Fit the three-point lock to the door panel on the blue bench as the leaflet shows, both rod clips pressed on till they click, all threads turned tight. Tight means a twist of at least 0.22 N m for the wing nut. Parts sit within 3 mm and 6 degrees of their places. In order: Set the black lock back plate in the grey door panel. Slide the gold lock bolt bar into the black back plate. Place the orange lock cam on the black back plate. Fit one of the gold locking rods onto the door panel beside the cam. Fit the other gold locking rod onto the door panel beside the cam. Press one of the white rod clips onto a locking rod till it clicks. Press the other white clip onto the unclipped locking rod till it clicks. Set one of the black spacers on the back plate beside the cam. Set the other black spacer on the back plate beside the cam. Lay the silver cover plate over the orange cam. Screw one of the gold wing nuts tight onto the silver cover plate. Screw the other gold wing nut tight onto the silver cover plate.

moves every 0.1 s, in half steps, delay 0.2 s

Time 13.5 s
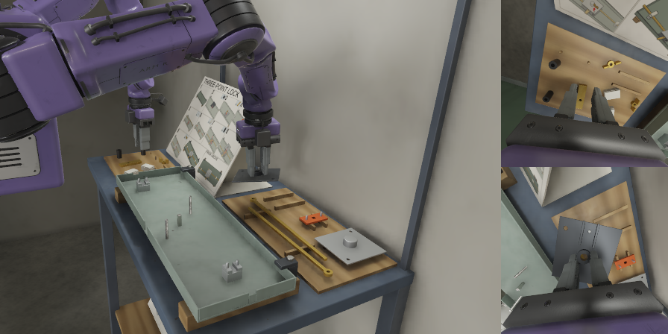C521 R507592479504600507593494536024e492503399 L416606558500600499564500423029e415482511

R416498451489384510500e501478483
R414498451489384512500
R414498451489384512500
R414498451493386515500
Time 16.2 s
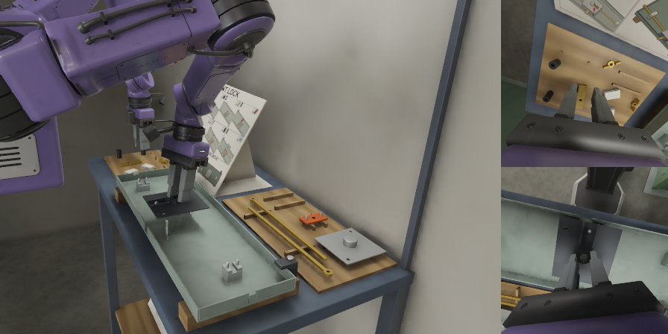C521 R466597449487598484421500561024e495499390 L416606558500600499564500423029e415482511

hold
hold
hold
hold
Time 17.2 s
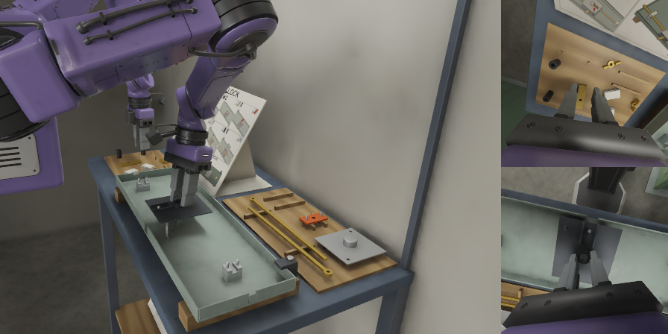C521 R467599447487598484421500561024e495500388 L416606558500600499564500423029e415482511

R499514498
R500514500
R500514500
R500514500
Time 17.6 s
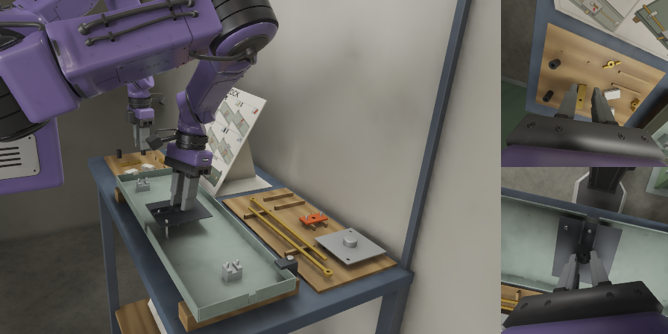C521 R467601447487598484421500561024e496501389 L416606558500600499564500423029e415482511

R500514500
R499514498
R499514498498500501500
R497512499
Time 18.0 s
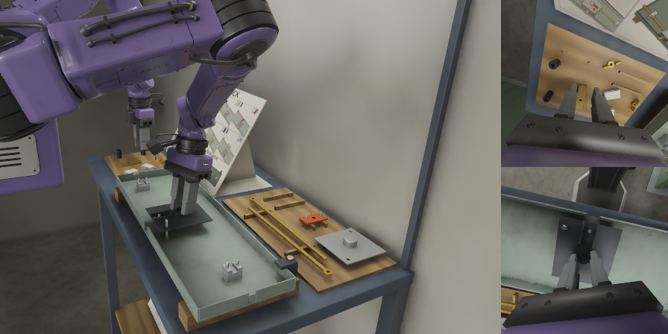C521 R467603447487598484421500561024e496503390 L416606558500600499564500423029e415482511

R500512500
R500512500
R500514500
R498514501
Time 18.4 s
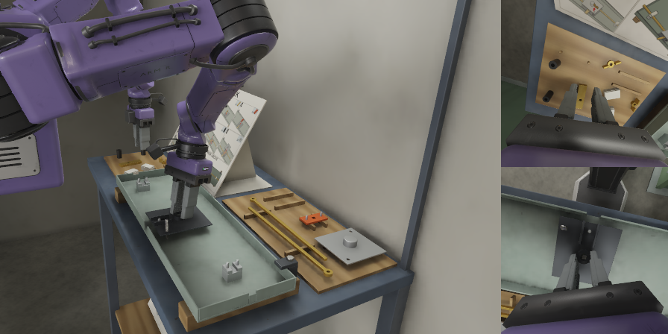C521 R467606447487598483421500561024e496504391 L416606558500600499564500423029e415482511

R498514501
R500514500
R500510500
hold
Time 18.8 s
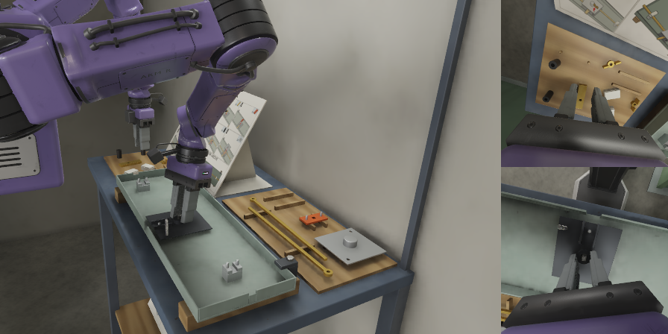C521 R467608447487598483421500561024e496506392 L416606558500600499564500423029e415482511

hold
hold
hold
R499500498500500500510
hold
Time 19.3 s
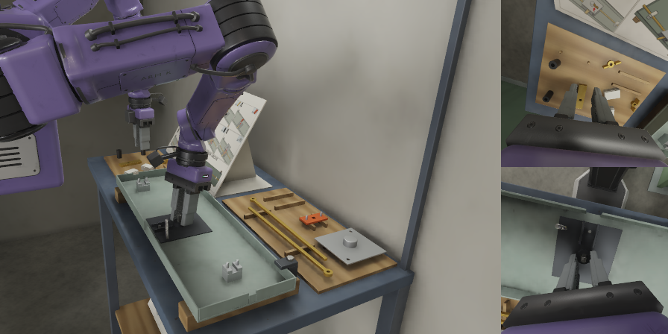C521 R467610447487598483421500561024e496507392 L416606558500600499564500423029e415482511

hold
hold
hold
hold
hold
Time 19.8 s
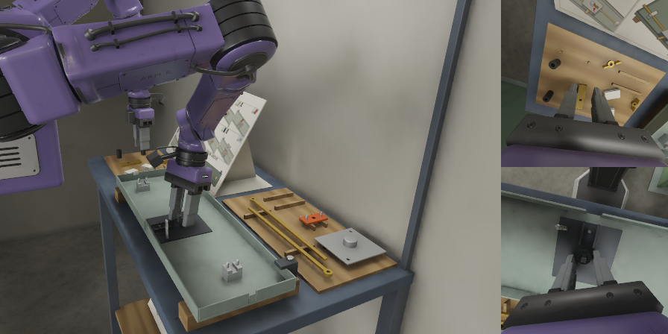C521 R467610447487598483421500561034e496507392 L416606558500600499564500423029e415482511

R500488500
R500470500
R507454502499502498500
R514446504501502497500
R539456510502506495500
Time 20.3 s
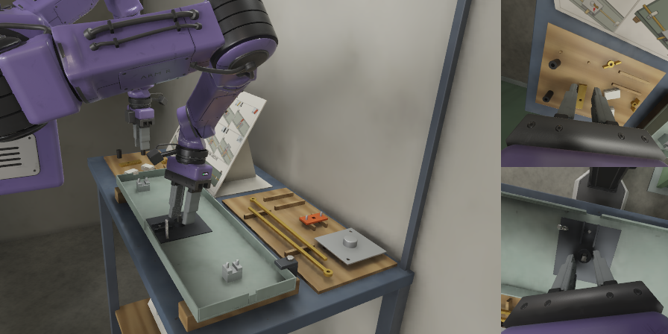C521 R467608447487598483421500561034e496506391 L416606558500600499564500423029e415482511

R570472518505510490503
R606488527510516486500
R634496534513520481500
R653500539514522480500e504504492
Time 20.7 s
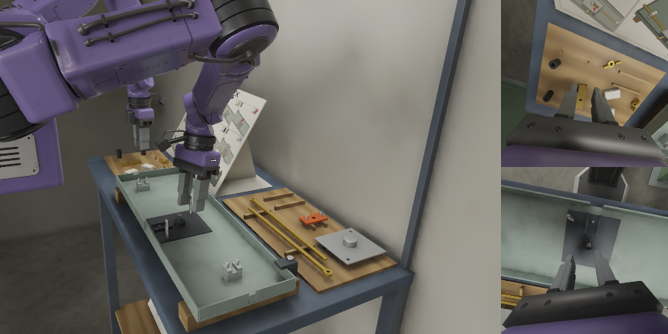C521 R474601449490598485423502564037e496502389 L416606558500600499564500423029e415482511

R660500541514522480505
R664500541516522480500
R665500543518522479500
R667500542518522479500
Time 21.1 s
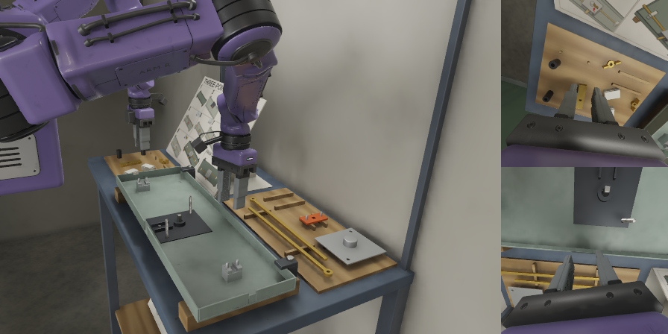C521 R497601455498600493432504573042e497503387 L416606558500600499564500423029e415482511

R667500542518524479500
R660500541518522479500
R650500538517522482500
R623502532516518484500
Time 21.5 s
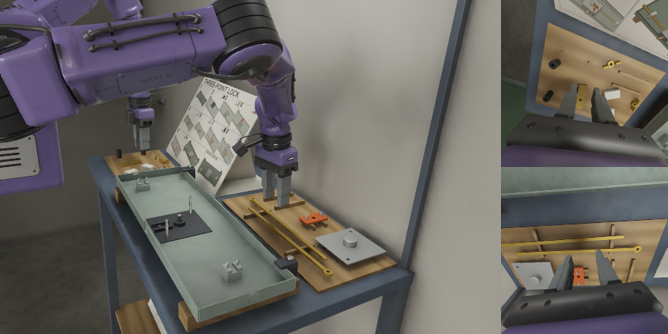C521 R523601462508600502442503581042e498508388 L416606558500600500564500423029e415482511

R593506523513514487500
R556508515
R530506507
R512504504
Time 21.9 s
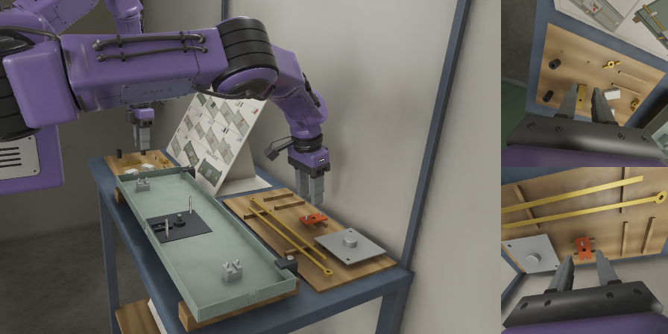C521 R542601467516598509450501587042e497515392 L416606558500600499564500423029e415482511

hold
hold
hold
hold
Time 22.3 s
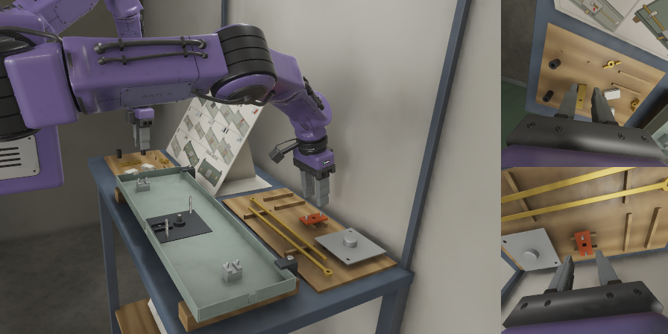C521 R544602468518598510451500587042e497517394 L416606558500600499564500423029e415482511

L497510499
L496524499
L496546499502500499500
L495560498
L496560499
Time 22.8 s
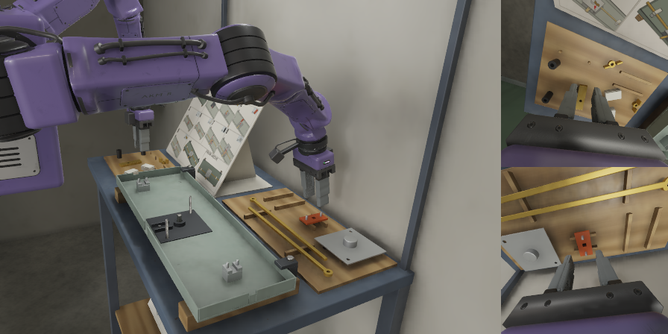C521 R544602468518598510451500587042e497517394 L416608558500600500564500423029e415483511

L496550499
L497532499
L499516498500498500500
L499506498
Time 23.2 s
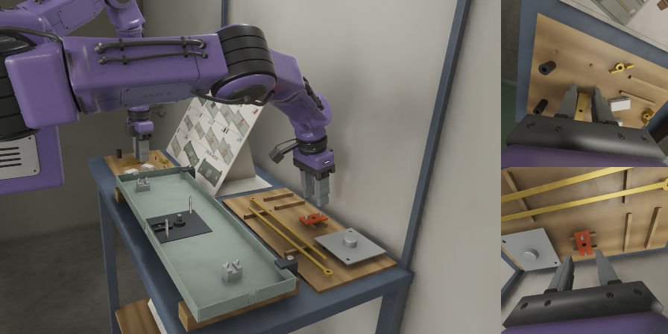C521 R544602468518598510451500587042e497517394 L416617558500600500564500423029e415488516

L500500500500498500471
hold
hold
hold
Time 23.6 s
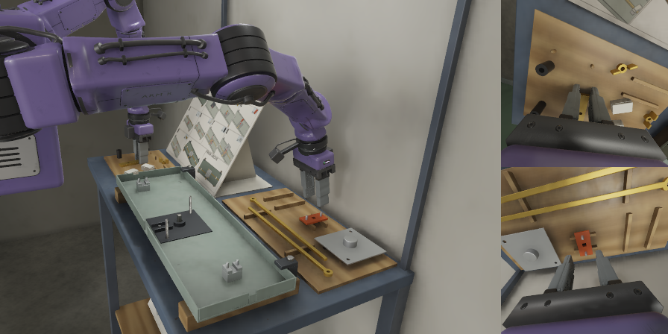C521 R544602468518598510451500587042e497517394 L415618558500600500565500424018e415490517

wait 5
Le484494510
Le467490522
Le453486531
Le450486532
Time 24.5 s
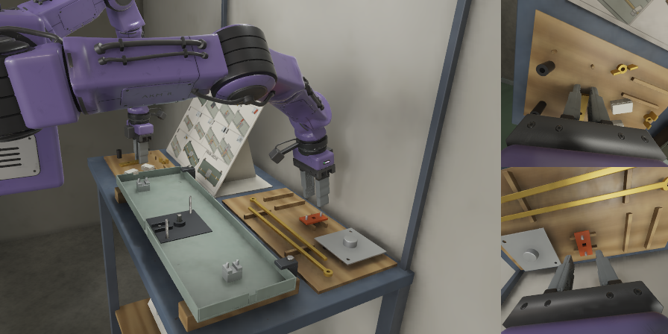C521 R544602468518598510451500587042e497517394 L415618558500600500565500424018e414490518

Le450490532
Le451492529
Le451494529
Le452496527
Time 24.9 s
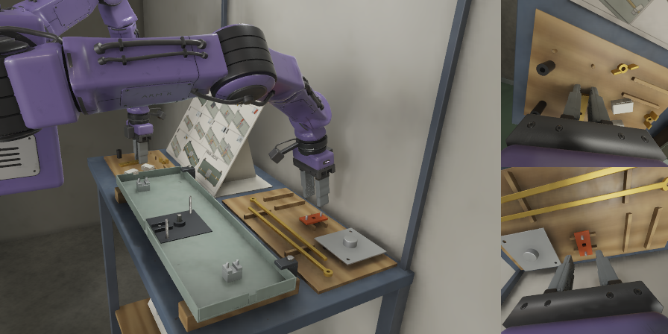C521 R544602468518598510451500587042e497517394 L415618558500600500565500424018e407488522

Le452498527
L500488500e459492516
L500472500e467480503
L502440495500506500500e472456480
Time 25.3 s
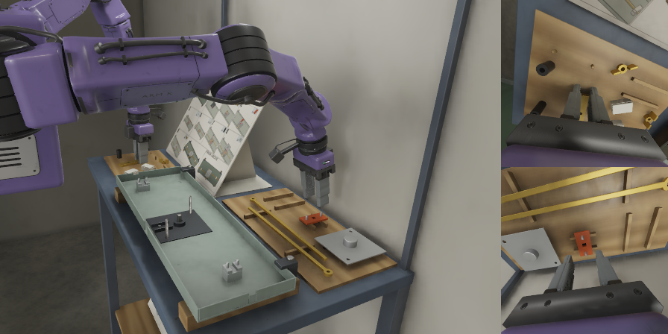C521 R544602468518598510451500587042e497517394 L415618558500600500565500424018e399487527

L506408487501510502500e471432459
L516392467500528500500e471420445
L529398442502550499500e472420438
L540424412502576499500e484434440
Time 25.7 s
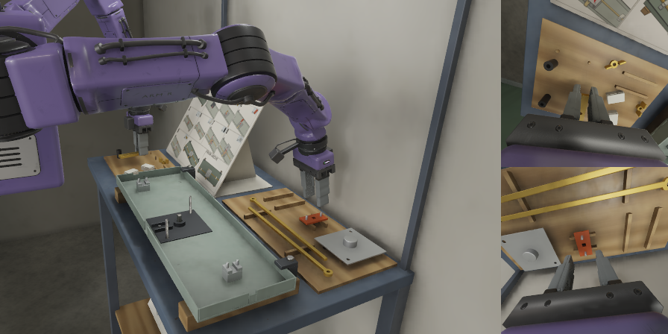C521 R544602468518598510451501587042e497517394 L416609557500600500562500422018e394481525

L550454388502596499500e496452446
L558478372502608499500e512468454
L559492364502614499500e521476457
L558498360502618499500e528482457
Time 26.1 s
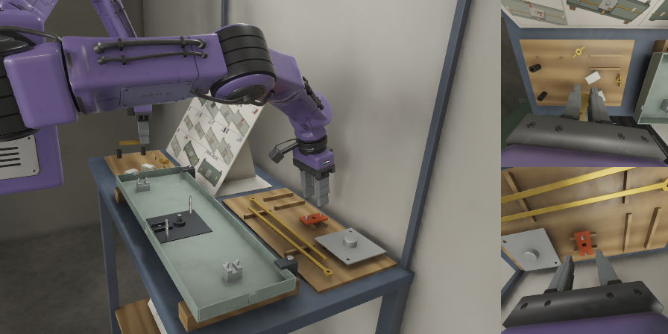C521 R544602468518598510451500587042e497517394 L423597544501600502526501404018e391470515

L555500357502618499500e533486455
L550500354502618499500e536488452
L547500353502618499500e539490448
L544500352504618501500e541492446
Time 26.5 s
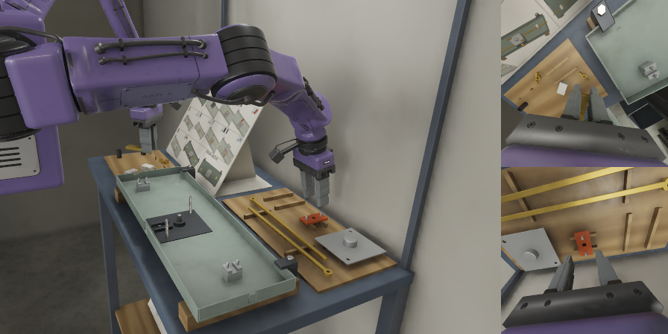C521 R544602468518598510451500587042e497517394 L432597522502600502464503407018e396466508

L543500352504618501500e542496443
L540500351504618501500
L538500350504618501500
L535500349504618501500
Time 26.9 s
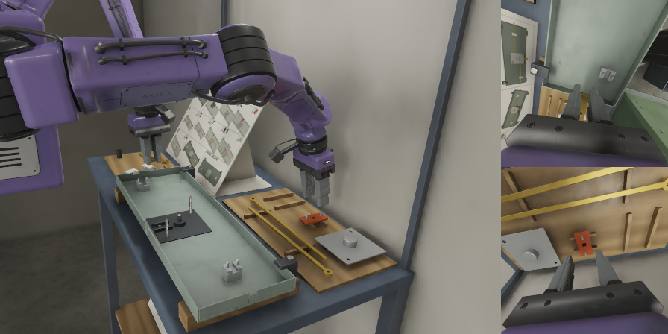C521 R544602468518598510451500587042e497517394 L439597499504600504415505447018e403465499

L531500348504618501500e540510444
L526500347505618502500e540514450
L525500345507618502500e540520457
L522504349507616502500
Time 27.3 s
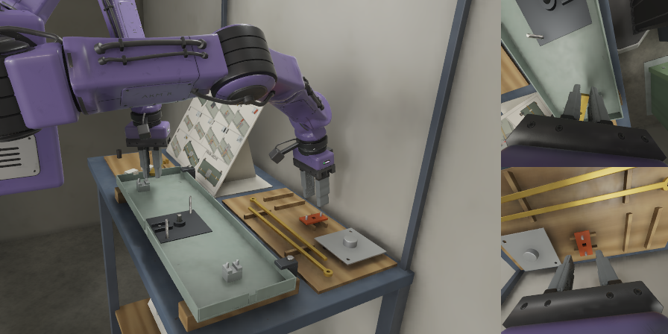C521 R544602468518598510451500587042e497517394 L445597476505600504401505509018e409465488

L519508350507614502500
L516520368504600501500
L511534391504582501500e555546456
L506542424503556501500e551548470
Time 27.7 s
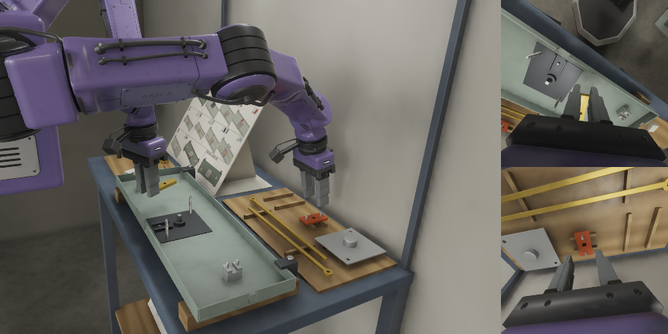C521 R544602468518598510451500587042e497517394 L448598453506600505425501567018e416468481

L504540456502532499500e541542484
L502528480500516500500
L500516494
hold
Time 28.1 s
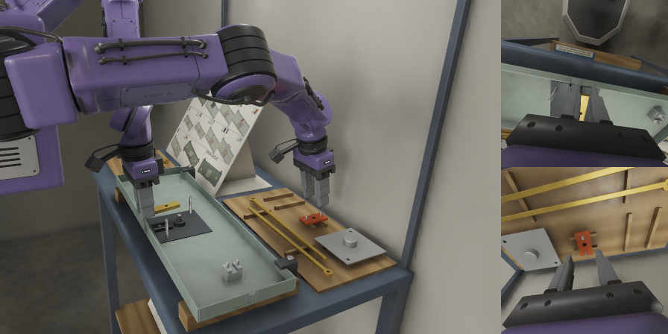C521 R544602468518598510451500587042e497517394 L449604441507600505449499586018e424475475

hold
hold
hold
hold
hold
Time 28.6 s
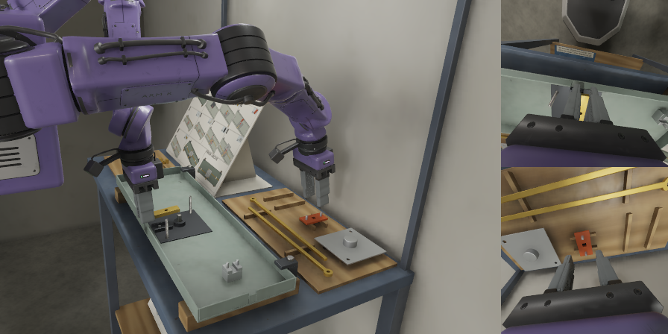C521 R544602468518598510451500587042e497517394 L449605441507600505451500587018e426477475

hold
L494500489e503504501
L488502477e507510502
L485502467e512516504
L482502466499498498500e513518506
L487502475
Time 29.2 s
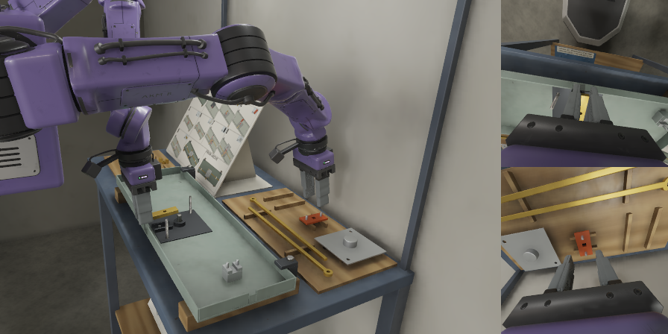C521 R544602468518598510451500587042e497517394 L448605439507600505451499587018e426478475

hold
hold
hold
hold
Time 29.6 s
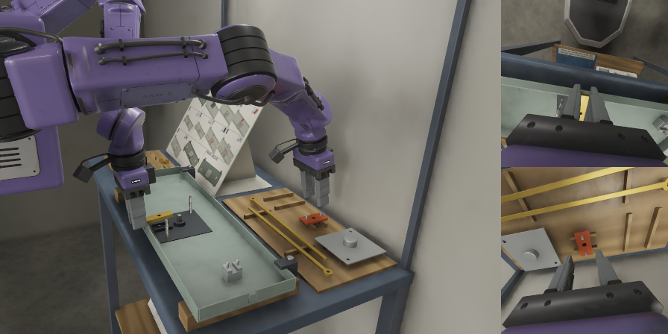C521 R544602468518598510451500587042e497517394 L447606435508600504450500587018e428480476

hold
L500504500
L500508500e508510504
L500512500500502500500
L500514500
L500514500e510516503
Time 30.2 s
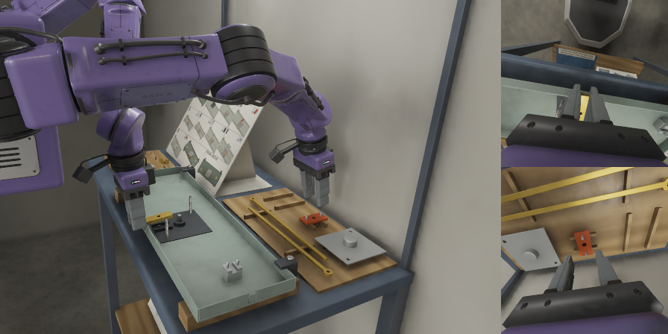C521 R544602468518598510451500587042e497517394 L446606435508600504450500586018e428481476

L500516500e510516505
L500514500e510518505
L500514500e511518507
L500512500496500508500e514528533
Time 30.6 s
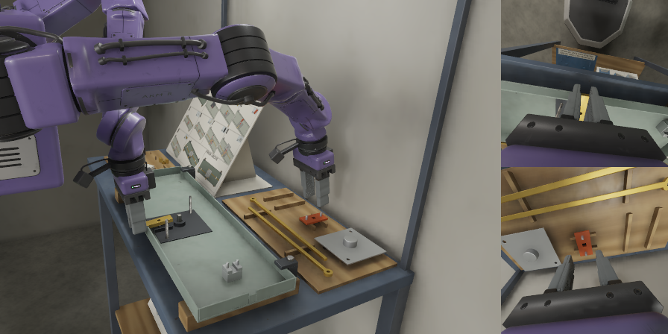C521 R544602468518598510451500587042e497517394 L447609435508600504451500587018e430483476

L500508500493500515500e516544566
L498504501491500516500e513544569
hold
R500500500
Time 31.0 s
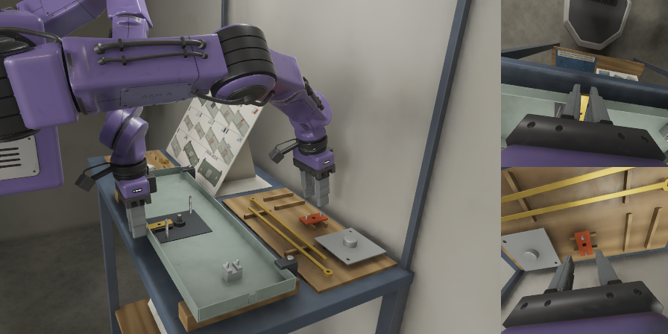C521 R544602468518598510451500587042e497517394 L447611435505600503450500587018e432487481

hold
hold
hold
R500510500 L500500500498500501511
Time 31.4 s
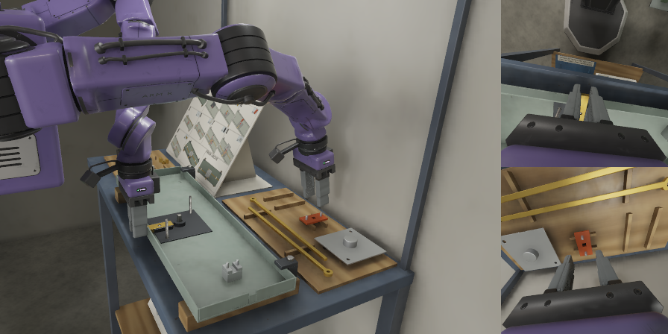C521 R544602468518598510451500587042e497517394 L447611435501600500451500587018e433491487

R500524500
R500546500 L500500500
R500562500 L500498500
R499562498 L500482500
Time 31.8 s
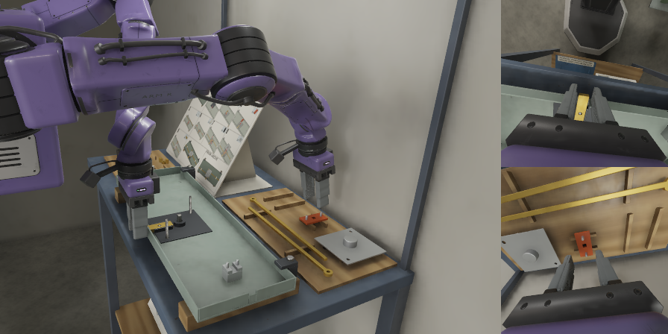C521 R544603468518598510451500587042e497518394 L446611435500600500451501587029e433491487

R499550498 L501464502
R500532500 L501438508502506499500
L499422522502514499500e461462552
L499432553500536500500
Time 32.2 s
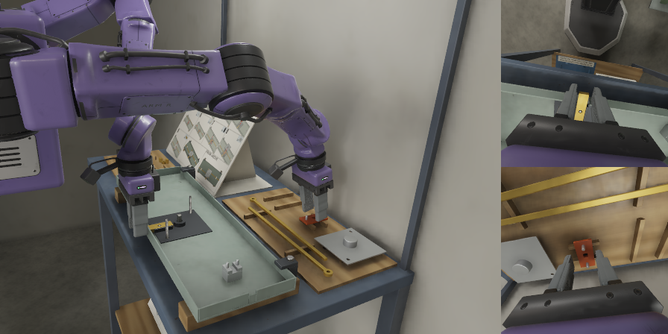C521 R544612467518598510451500587042e497524395 L447609435500600499451501587029e432490488

R498502501500500500460 L498454587501560502504
R500500500500500500460 L498476625501584502500e433518637
R500500500500500500464 L495492652501600502506e413534652
L489498666500610500500e390546656
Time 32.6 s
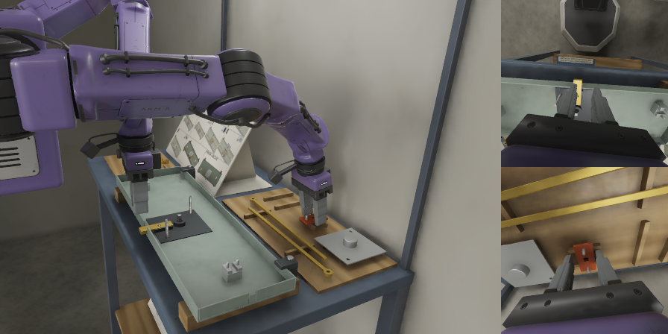C521 R544614467518598510451500587036e496525396 L447598441500600500465501594033e425485499

L482502671500616500506e372550645
L477502673502618499500e356554629
R498498501 L472502672502618499500e343558611
R500482500 L466502674503618501500e334562590
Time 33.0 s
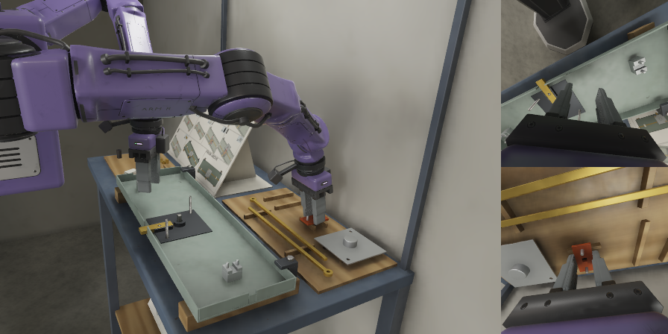C521 R544614467518598510451500587031e497525396 L446597466500600499520501598045e409491523

R498462501 L464502673503618501500e330566571
R493434498 L458504673503618501500
R479418494 L453504670502618499500
R451428485 L447504668502618499500
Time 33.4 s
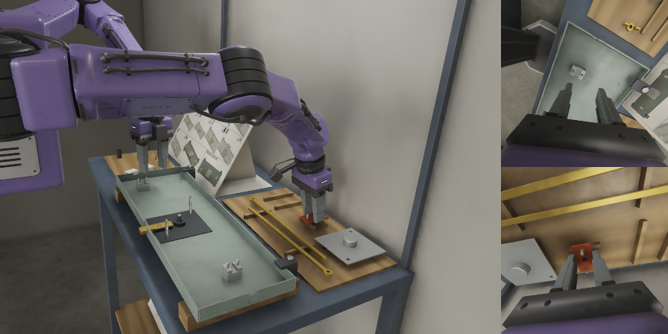C521 R544612468518598510451500587031e497524395 L441597493500600499575501566045e384501539

R416450476e506420456 L447508666502618499500
R383474466 L444522659503614501500
R357488460 L444534646503604501500
R343496456 L453540615503584501500
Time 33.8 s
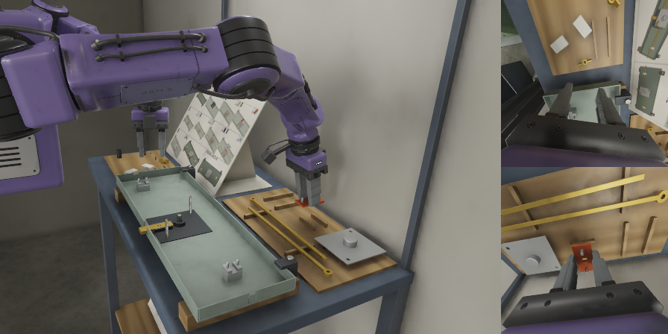C521 R538601466519598510451500587031e498513390 L434597519501600499600500508045e358512542

R335500455 L465536584503560501500
R334500453 L479524549503536501500
R331502452 L489512525
R331500452
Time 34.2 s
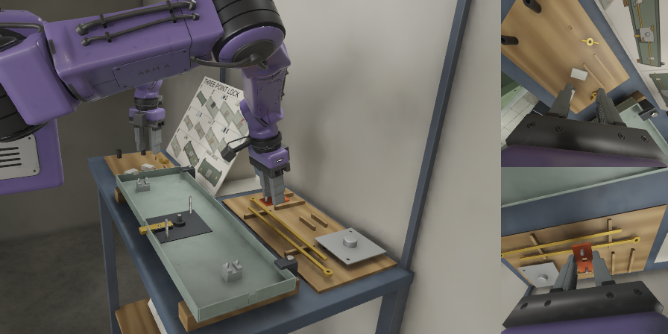C521 R518600461519598510451500587031e498502383 L427602538500600499593500463045e347520540

R332502454
R341502455
R353504459
R383508468
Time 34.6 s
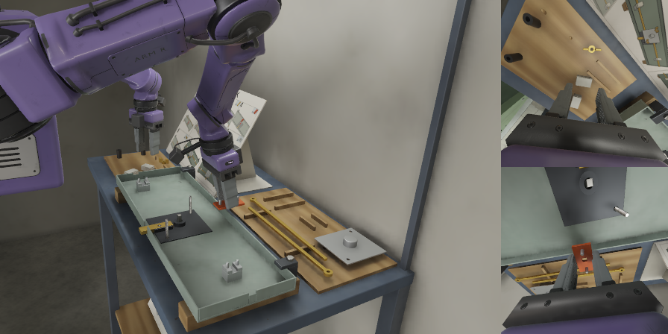C521 R489600452519598510451500587031e495495382 L425604542499600500588500453045e346521540

R416512476
R451510485
hold
R490504497
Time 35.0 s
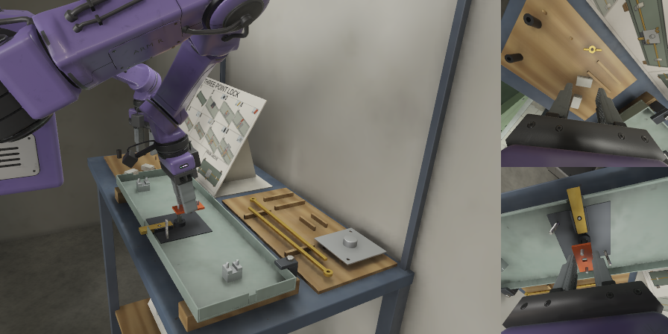C521 R471601447519598510451501587031e493493387 L425604542500600500588500453045e346521540

R497502499 L500500500
hold
hold
hold
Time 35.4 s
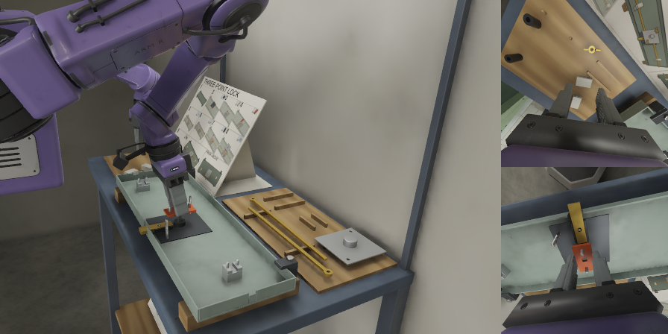C521 R466602446518598510451500587031e492493388 L425604542500600500588500453045e346521540

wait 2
R500502500
R498504501
R497506499502500499500
hold
R499506498
R500508500
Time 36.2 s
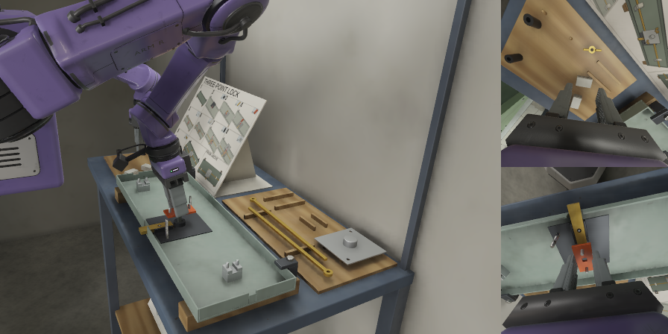C521 R466602446518598510451500587031e492493389 L425604542500600500588500453045e346521540

R500512500
R500514500
R500514500
R500514500
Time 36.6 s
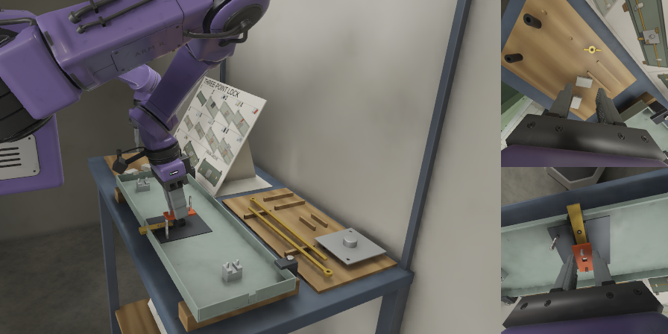C521 R466604446518598511451500587031e493494389 L425604542500600500588500453045e346521540

R500516500
R500516500
R500514500
hold
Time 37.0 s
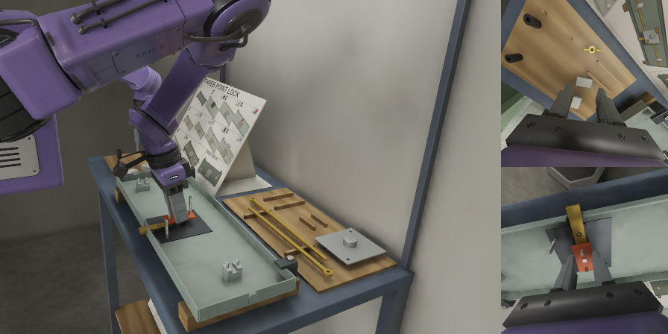C521 R466606446518598511451500587031e493495390 L425604542500600500588500453045e346521540

hold
hold
R500502500500500500512
hold
hold
